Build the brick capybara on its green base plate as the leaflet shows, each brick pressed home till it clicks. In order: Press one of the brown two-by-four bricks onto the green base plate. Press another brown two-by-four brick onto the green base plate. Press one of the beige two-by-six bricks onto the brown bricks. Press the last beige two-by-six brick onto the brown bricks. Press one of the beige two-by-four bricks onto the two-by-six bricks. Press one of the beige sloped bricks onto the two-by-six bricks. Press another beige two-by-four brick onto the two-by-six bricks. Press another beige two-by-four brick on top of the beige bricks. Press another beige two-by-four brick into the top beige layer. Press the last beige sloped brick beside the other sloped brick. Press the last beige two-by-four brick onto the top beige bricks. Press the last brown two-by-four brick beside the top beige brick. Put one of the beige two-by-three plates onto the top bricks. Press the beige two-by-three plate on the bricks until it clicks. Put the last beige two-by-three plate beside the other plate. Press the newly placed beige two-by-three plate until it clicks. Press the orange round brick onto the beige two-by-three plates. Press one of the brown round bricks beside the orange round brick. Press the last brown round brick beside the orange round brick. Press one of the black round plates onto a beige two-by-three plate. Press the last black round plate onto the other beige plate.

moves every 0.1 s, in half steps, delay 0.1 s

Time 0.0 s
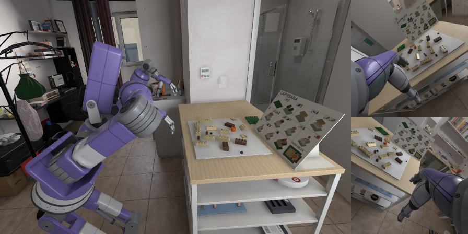C522 R478590435500600500600500497096t515488623i521606624m504606625r487607622e474543363 L484573532500600500400500503096t515512623i521394624m504394625r487393622e413581546

hold
R502500487500504500500
R503502468500510500500
R518502445500518500500
R541504427500526500500
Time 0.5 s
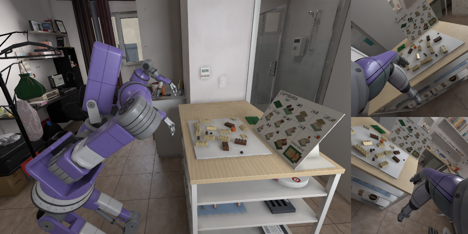C522 R478590430500600500600500492096t515488623i521606624m504606625r487607622e474543361 L484573532500600500400500503096t515512623i521394624m504394625r487393622e413581546

R560504412500530500500
R566504401500528500500
R565502391500526500500
R560502385499522501500e467528405
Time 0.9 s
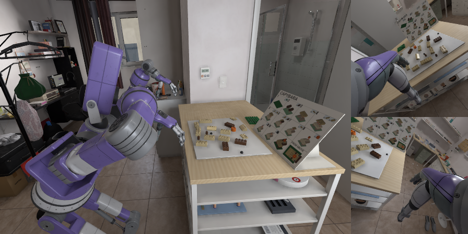C522 R491591411500600501596500471096t515488623i521606624m504606625r487607622e472547345 L484573532500600500400500503096t515512623i521394624m504394625r487393622e413581546

R554502382497518500500e457526406
R544500380499514499500
R533500377499512499500
R523502375499512499500
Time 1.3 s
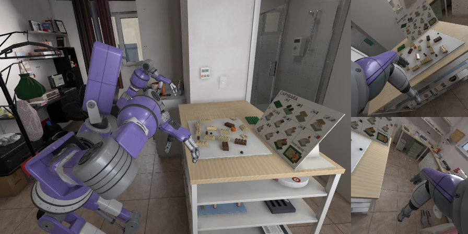C522 R502591385500600501591501459096t515488623i521606624m504606625r487607622e463554324 L484573532500600500400500503096t515512623i521394624m504394625r487393622e413581546

R514502370499512499500
R502502373499510499500
R492500374500510500500e415534437
R482500375500510500500
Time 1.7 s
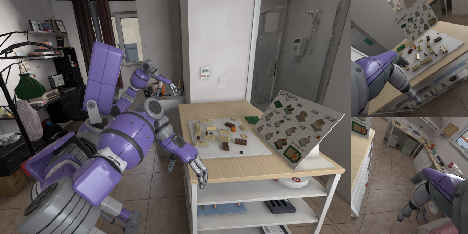C522 R503592357500600500588500452096t515488623i521606624m504606625r487607622e448564307 L484573532500600500400500503096t515512623i521394624m504394625r487393622e413581546

R472500376499510499500
R462502377497510500500
R451500382499510501500
R439502390500510500500
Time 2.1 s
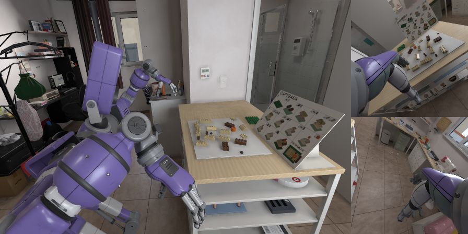C522 R497592330500600500584500446096t515488623i521606624m504606625r487607622e428573297 L484573532500600500400500503096t515512623i521394624m504394625r487393622e413581546

R428502392500510500500
R421502396499512501500
R415500405499514501500
R407500414500514500500e402534509 Le501500499
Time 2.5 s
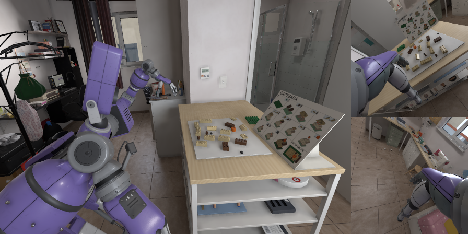C522 R480592307500600500579500439096t515488623i521606624m504606625r487607622e406583293 L483573532500600500400500503096t515512623i521394624m504394625r487393622e413581546

R398502422500516500500e393526517
R392504428499520501500e388510530 Le501500499
R395502436499524501500e387494539
R397502445499528501500e389480548
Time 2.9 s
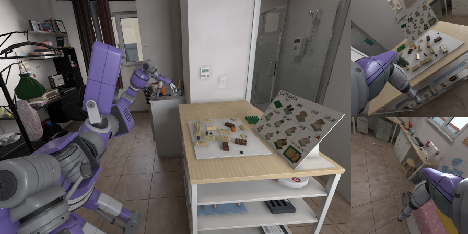C522 R458593291500600500570500429096t515488623i521606624m504606625r487607622e383589298 L483573532500600500400500503096t515512623i521394624m504394625r487393622e413581546

R410502453500528500500e406478549
R424502456500526500500e427476545
R451500458500520500500e456482529
R473502459499514501500
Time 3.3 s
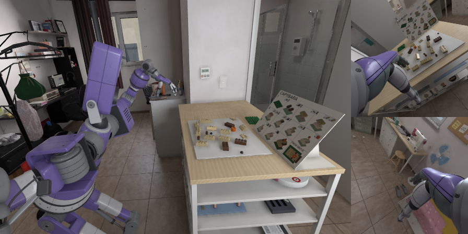C522 R440593280500600500555500416096t515488623i521606624m504606625r487607622e363585308 L483573532500600500400500503096t515512623i521394624m504394625r487393622e413581546

R491502470
R498502486500502500500
hold
hold
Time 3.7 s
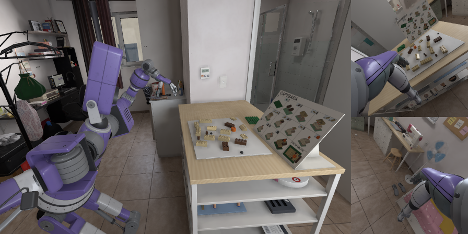C522 R437593275500600500551500414096t515488623i521606624m504606625r487607622e361583309 L484573532500600500400500503096t515512623i521394624m504394625r487393622e413581546

R501500501
R501494501e491472508 L500494500
R500482500e474426524 L499480501e506490500
R497466500e469394534 L497464500e511476500
R499454501e476394530 L497454500500500497500e511466500
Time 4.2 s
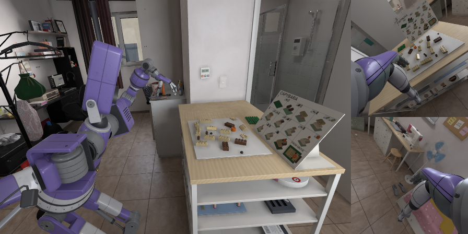C522 R437592276500600500551500414096t515488623i521606624m504606625r487607622e358576312 L483571532500600500400500503096t515512623i521394624m504394625r487393622e414580546

R500456500500500497500e484414523 L500458500e506466500
R500462500e488428517 L500462500e503464500
R500466500e490434512 L500464500e500464500
R499462499e492432512 L500462500e499460499
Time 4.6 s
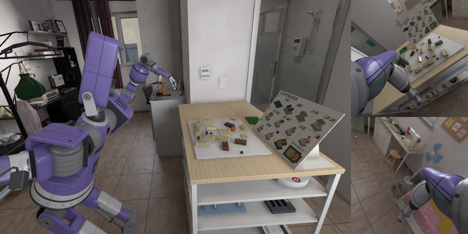C522 R437582276501600500551500414096t515488623i521606624m504606625r487607622e355556317 L483562532501600500400501503096t515512623i521394624m504394625r487393622e415572546

R500464500e494432511 L500464500e497460500
R500464500e495428513 L501466499e497460500
R500470500e497428511 L503470500e494462500
R503484500499500501500e500438508 L503488500500500503500e494476500
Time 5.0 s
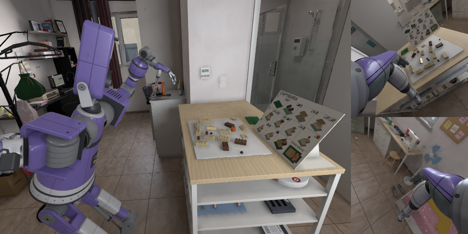C522 R437574276501600500551500414096t515488623i521606624m504606625r487607622e354541320 L483553532501600500400501503096t515512623i521394624m504394625r487393622e415564546

R503498500e501464507
hold
hold
L500498500
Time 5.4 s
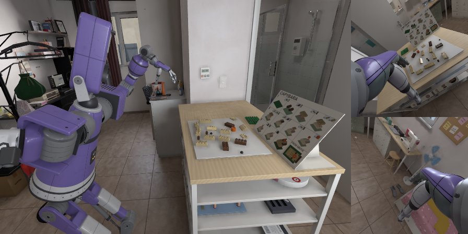C522 R438573276500600500551500414096t515488623i521606624m504606625r487607622e354532321 L484552532500600500400500503096t515512623i521394624m504394625r487393622e414561546

hold
hold
B500502498
B499505496
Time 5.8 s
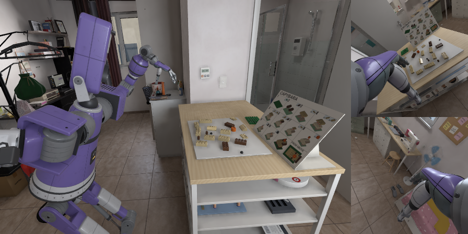C522 R438572276500600500551500414096t515488623i521606624m504606625r487607622e354532321 L484552532500600500400500503096t515512623i521394624m504394625r487393622e414561546

B499507495
B498509493
B498511491
B498513490
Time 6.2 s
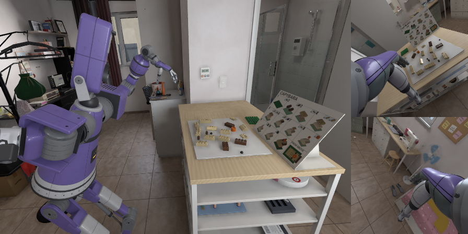C522 R434572278500600500550500413096t515488623i521606624m504606625r487607622e352532325 L485552534500600500400500505096t515512623i521394624m504394625r487393622e416561548

B498515489
B497517487
B497519485
B496521483
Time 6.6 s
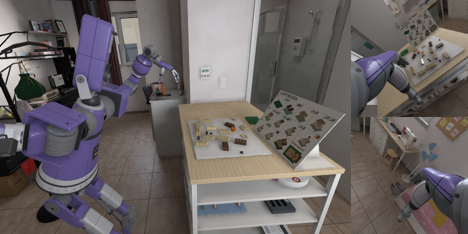C522 R429572283500600500547500411096t515488623i521606624m504606625r487607622e348532332 L489552537500600500400500509096t515512623i521394624m504394625r487393622e419560554

B496523482
B496525481
B496526479
B496528478
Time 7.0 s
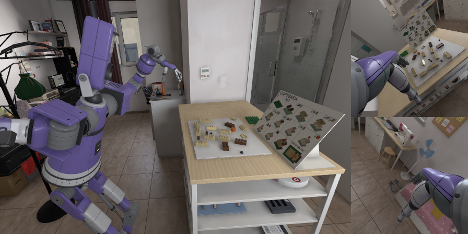C522 R419572292500600500541500409096t515488623i521606624m504606625r487607622e342532345 L494552542500600500401500514096t515512623i521394624m504394625r487393622e425560562

B495530477
B495531476
B495532475
B495533474
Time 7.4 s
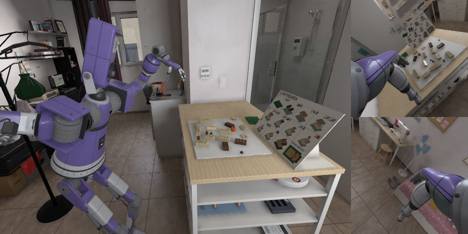C522 R409572303500600499535499406096t515488623i521606624m504606625r487607622e335532361 L500552547500600500402500521096t515512623i521394624m504394625r487393622e434560572

B495535473
B494536472
B494538471
B494538471
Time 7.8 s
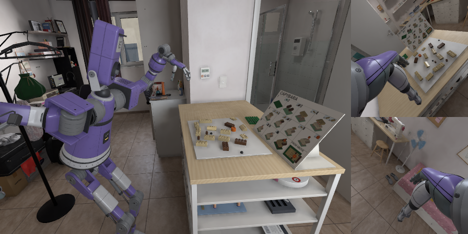C522 R397572317500600500527500404096t515488623i521606624m504606625r487607622e329532381 L509552553500600500404500529096t515512623i521394624m504394625r487393622e444560583

B494539469
B494539469
B494540469
B494540468
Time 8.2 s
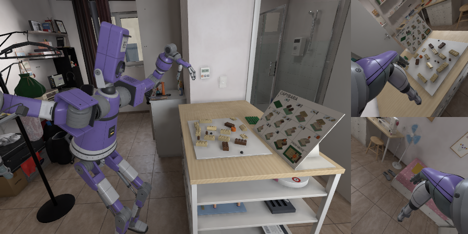C522 R386572334500600500518500402096t515488623i521606624m504606625r487607622e324532403 L519552558500600500408500538096t515512623i521394624m504394625r487393622e457560594

B494540468
B494541468
R500500500 B494542468
B494541468
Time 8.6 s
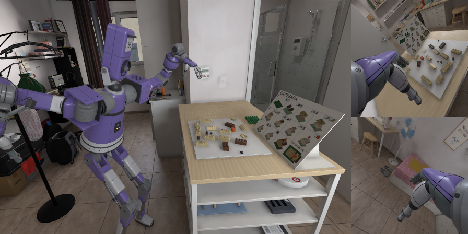C522 R376572353500600500509500400096t515488623i521606624m504606625r487607622e321532428 L530552563500600500412500547096t515512623i521394624m504394625r487393622e472560605

B494541468
B494540469
B494540469
B494540469
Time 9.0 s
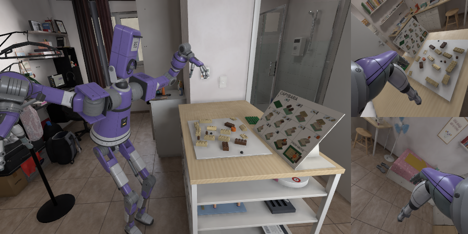C522 R368572372500600500499500400096t515488623i521606624m504606625r487607622e320532452 L541552567500600500417500555096t515512623i521394624m504394625r487393622e487560614

B494539470
B494538470
B494538470
B495536472
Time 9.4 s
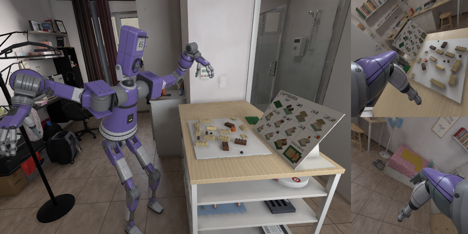C522 R362572392500600499490499401096t515488623i521606624m504606625r487607622e322532476 L553552569500600500422500563096t515512623i521394624m504394625r487393622e503560621

B495536472
B495535472
B495534474
B495532475
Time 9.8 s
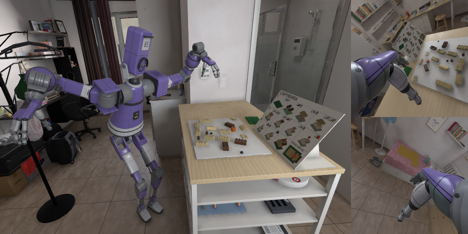C522 R358572409500600499481499402096t515488623i521606624m504606625r487607622e325532497 L563552571500600500427500569096t515512623i521394624m504394625r487393622e518560627

B495531476
B495529477
B495528478
B496525480
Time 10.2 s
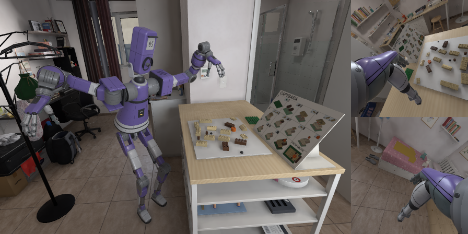C522 R356572425500600500474500403096t515488623i521606624m504606625r487607622e330532515 L572552571500600500433500574096t515512623i521394624m504394625r487393622e532560630

B496524482
B496522483
B497520484
B497519485
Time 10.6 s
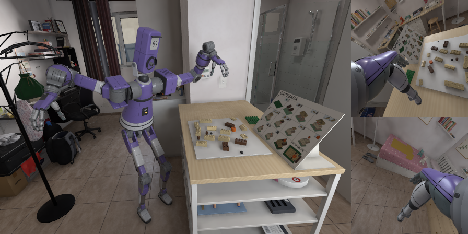C522 R355572437500600500469499405096t515488623i521606624m504606625r487607622e334532529 L579552571500600500437500577096t515512623i521394624m504394625r487393622e542560633

B497517487
B498514489
B498512490
B498510492
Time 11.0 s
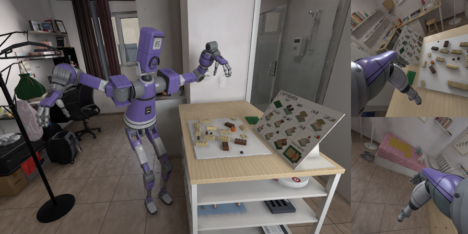C522 R355572446500600499466499406096t515488623i521606624m504606625r487607622e337532539 L584552571500600500440500580096t515512623i521394624m504394625r487393622e550560634

B498508494
B499506495
B500504497
hold
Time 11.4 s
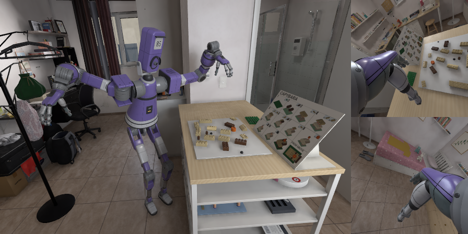C522 R355572450500600499464499407096t515488623i521606624m504606625r487607622e339532543 L586552571500600500441500581096t515512623i521394624m504394625r487393622e554560634

hold
hold
hold
hold
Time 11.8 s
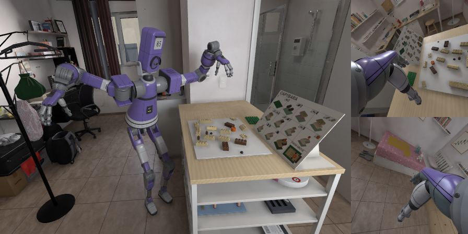C522 R355572449500600500464500407096t515488623i521606624m504606625r487607622e340532544 L586552571500600500441500581096t515512623i521394624m504394625r487393622e554560634

hold
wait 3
Li501500500m501500500r500516501
Li502500500r500543492
Li502500500m502500500r502562465
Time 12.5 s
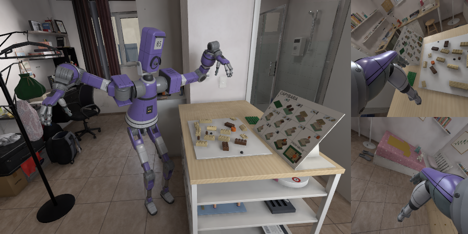C522 R355572449500600500464500407096t515488623i521606624m504606625r487607622e340532544 L586552571500600500441500581096t515512623i522395624m504394625r487403623e554561634

Lr503548448
hold
Lr501504480
Lr500501494
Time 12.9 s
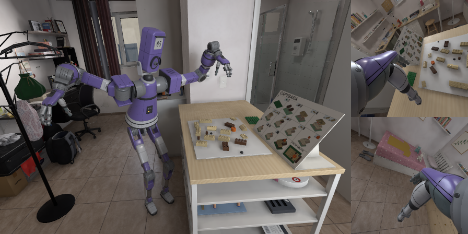C522 R355572449500600500464500407096t515488623i521606624m504606625r487607622e340532544 L586552571500600500441500581096t515512623i523394624m506394625r490461572e554561634

Lr500499496
Lr500499497
hold
hold
hold
